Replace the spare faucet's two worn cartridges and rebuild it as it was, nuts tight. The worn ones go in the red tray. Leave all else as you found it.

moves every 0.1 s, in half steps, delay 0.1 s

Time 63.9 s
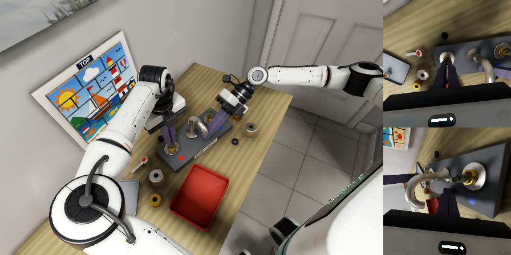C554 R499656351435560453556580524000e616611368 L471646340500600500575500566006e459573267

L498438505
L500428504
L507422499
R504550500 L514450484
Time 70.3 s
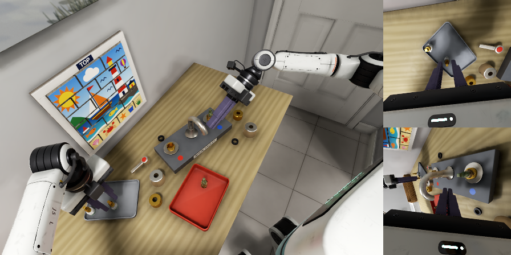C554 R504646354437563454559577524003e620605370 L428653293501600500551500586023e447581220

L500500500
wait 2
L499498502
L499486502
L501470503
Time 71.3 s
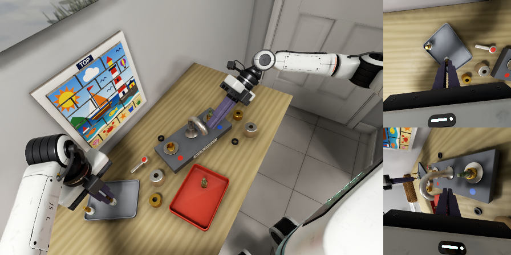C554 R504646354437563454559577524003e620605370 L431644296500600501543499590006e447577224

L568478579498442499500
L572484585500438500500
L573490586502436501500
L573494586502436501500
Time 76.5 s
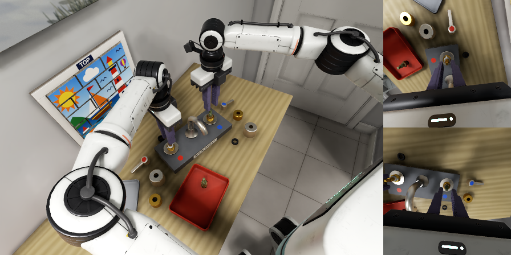C554 R506640373500600500575500566025e579576355 L470641341500600500434500575022e461567267

L514458502511498490500
L525480503521496479500
L536502503530494467500
L545516503538492460500
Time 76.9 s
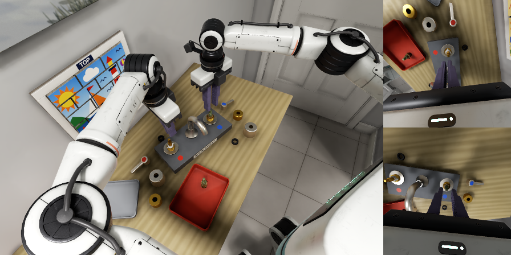C554 R506640373500600500575500566025e579577355 L475635342515598515432499574002e455569257

L552526506542490455500
L553530508542492455500
L553536515535494461500
L548540519527496468500
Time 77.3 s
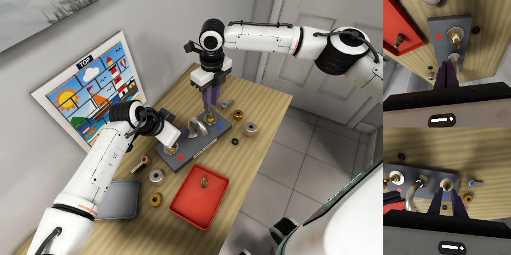C554 R506640372500600500575500566025e579577355 L487642344542580544428500569002e447583240

L537536521517496481500
L523526517508498493500
L511512509502500496500
L504504502
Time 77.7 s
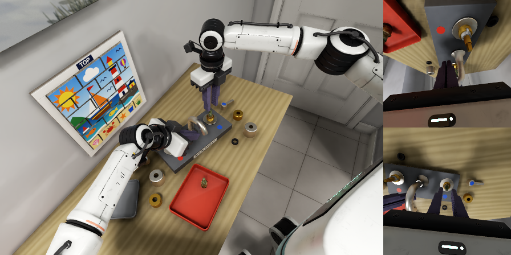C554 R506640373500600500575500566025e579577355 L492648347548572550427502568002e447589240

hold
hold
R500502500 L504512506502500501500
R498508499 L508526512501502503500
R497516501 L509536515
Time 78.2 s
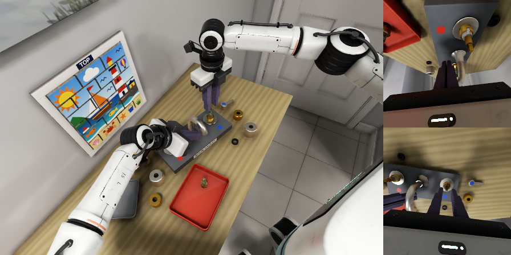C554 R506640373500600500575500566025e579577355 L493649348548572551427501568002e447590242

R499520502 L510542513
R500520500 L504542506502500501500
R500520500 L501538498
R500516500 L497538497
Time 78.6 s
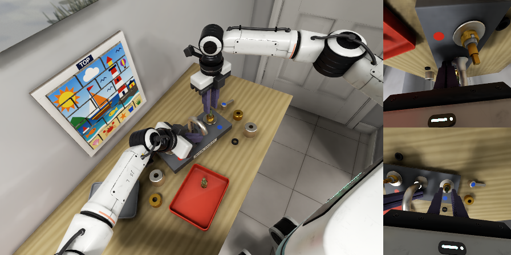C554 R505644372500600500575500566025e578579355 L495656350548571551427500569002e447593244

R498514504500500500475 L495548496
L495550496
hold
L499552488
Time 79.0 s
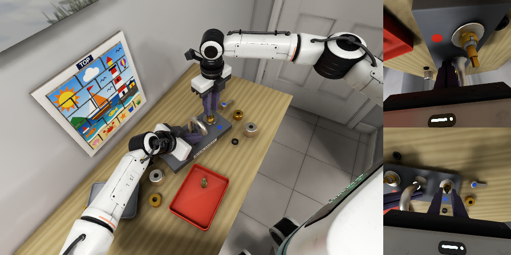C554 R506646372500600500575500566025e579580356 L494656351549569554427498568002e447594243

hold
hold
hold
R498492504
R498482504
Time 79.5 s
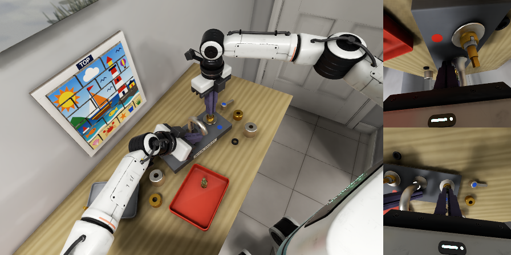C554 R506646372500600500575500566006e579580356 L494656351549568554427498568002e447595243

R497470503
R497456503e493472490
R497444503
R497440503
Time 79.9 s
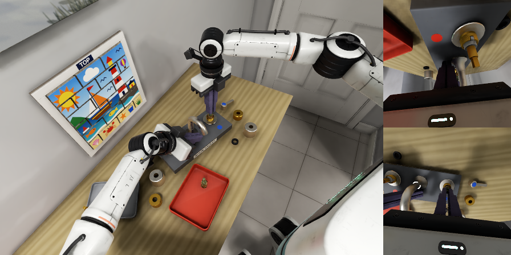C554 R506643372500600500575500566006e578577355 L494656351549568554427499568002e447595243

R497444501
R497448497499498497500 L498548490
R500440476499490497500 L499534488
R502438451500480500500 L497514488
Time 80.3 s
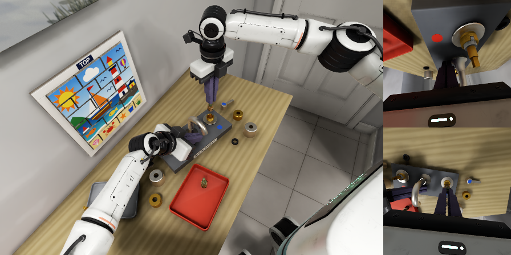C554 R505628371500600500574500567006e578570352 L494656351549569554427499568002e447594243

R504458423500468500500e513464499 L493480486
R507484400499460497500e513474499 L486446483
R507506387498456499500e510486502 L478426477
R507520387498456499500 L471438467
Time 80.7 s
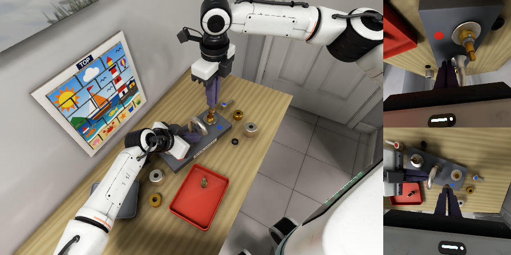C554 R506621353500600501554499584006e581564352 L492649348548572551427500568002e447589239

R508530390498458499500 L460462462494500504500
R507536391498458499500 L449482457490500507523
R506542393498458499500 L428490446486500511500e499480467
R506548398498460499500 L408496430481502518500e501474463
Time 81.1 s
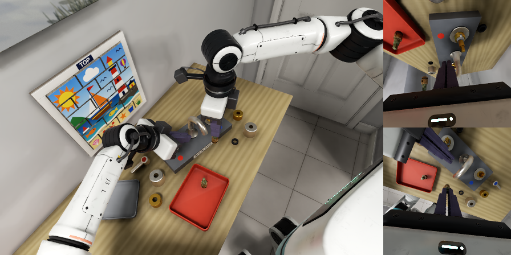C554 R508628328500600501524499597006e578567351 L482641339545576547427501568002e446585231

R506556408498466499500 L396498423478502521500
R504558427498472499500e475524487 L395502422478500521500
R503550455498482499500e484516491 L393504421478500521500
R502536481499492502500 L393504421477500522500
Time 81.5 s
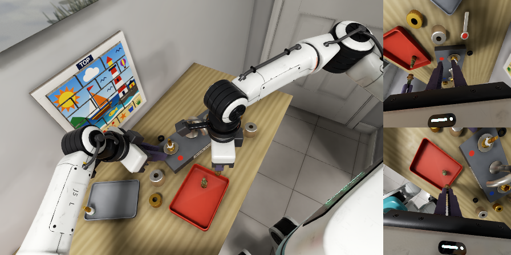C554 R509640310501600501500499600006e573571348 L459641322533588535427500569025e446582224

R500518496 L393502421475500522500
R500506500 L392502423475500522500
L390504422476500524500
L391504420476500524500
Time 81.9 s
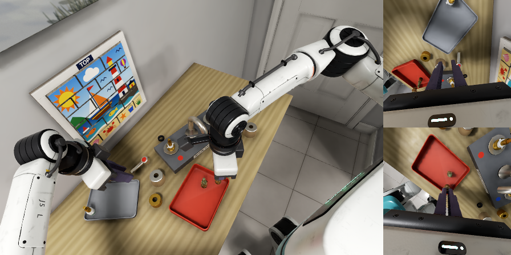C554 R509643309499600500498500600006e573572349 L435641305518597518427500569025e447580221

L397502426477500522500e502488501
L409502435478500519500e502488505
L432500452485500515500e500494504
L458502470491500511500e499498502
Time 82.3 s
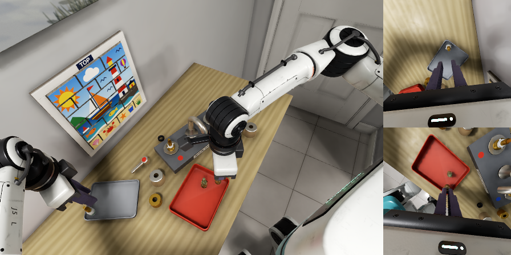C554 R509643309499600500498500600006e573572349 L414641290503600503427500568025e447579221

L480502487
hold
hold
hold
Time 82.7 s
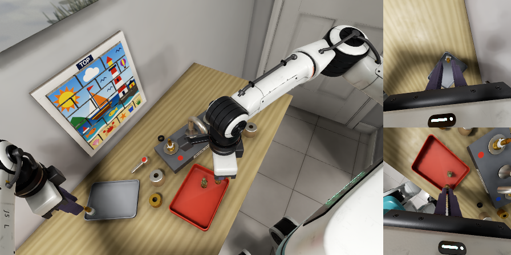C554 R509643309500600500498500600006e573572349 L410641287500600501427499568025e447579221

hold
hold
L499502502
hold
L500500500498500499500
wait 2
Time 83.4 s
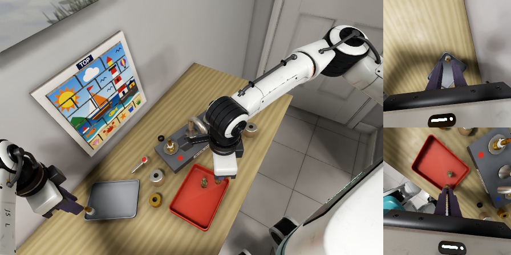C554 R509643309500600500498500600006e573572349 L410641287500600500427500568025e447578222

R500512500 L501504503500484500500
R500524500 L502512505500470500500
R500534500 L501532507500464500500
R500540500 L501550507500466500500
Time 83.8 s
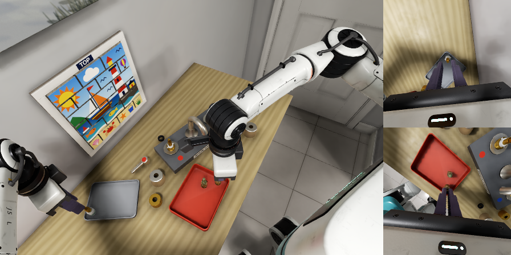C554 R509646309500600500498500600006e572575349 L411643288500600500418500557025e447579223

R500534500 L500552504500480500500
R500524500500500500520 L502540501500494500475
L500522500
R500504500 L500506500502500501500
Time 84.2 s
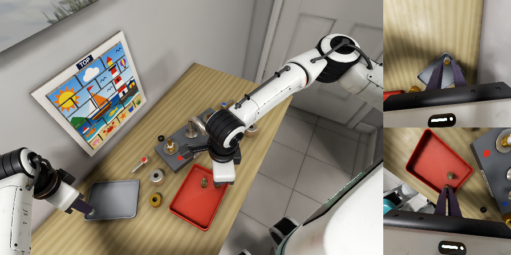C554 R509653309500600500498500600006e572577349 L411653289500600499411500546025e446582223

hold
hold
hold
R500498500 L500496500
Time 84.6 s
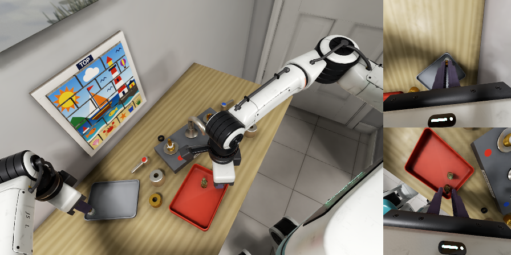C554 R509653309500600500498500600026e572578349 L411653289500600500411500546006e446582222

R500492500 L500482500
R500486500 L501466503500502500500
R502476501 L514442513500508500500
R503466503 L532426527500518500500
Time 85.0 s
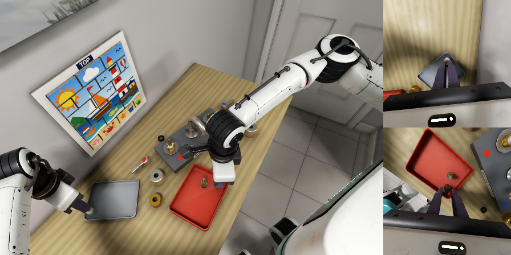C554 R509651309500600500498500600026e572576349 L411648289500600500412500547006e447580223

R509464509 L555426549498532499500e506464531
R518466519e521478512 L572436565498542499500
R531470534e532476521 L580446575500548500500
R539476544 L584454577500550500500
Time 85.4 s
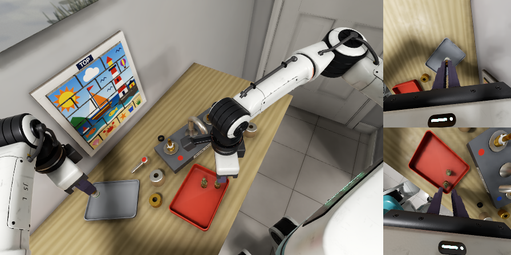C554 R512643312500600500498500600026e577572352 L424632301500600500427500568006e448573232

R547482547 L586460578500552500500
R549488553 L587464579501552498500
R551492553 L587468579501552498500
R551494553e559498531 L588470581500552500500
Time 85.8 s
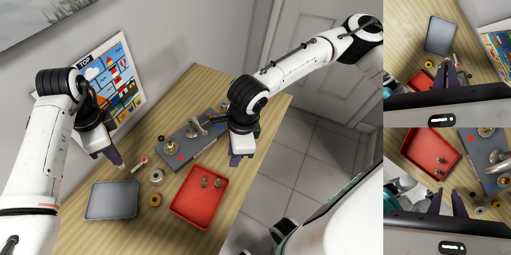C554 R522640323499600500498500600026e590571361 L444624318500600500459500591006e452568246

R549496553e560496527 L588472581500552500500
R549498553e559502524 L589474579501552498500
R549500553e558506522 L587478579501552498500
R546500549e558502517 L588480581502554501500
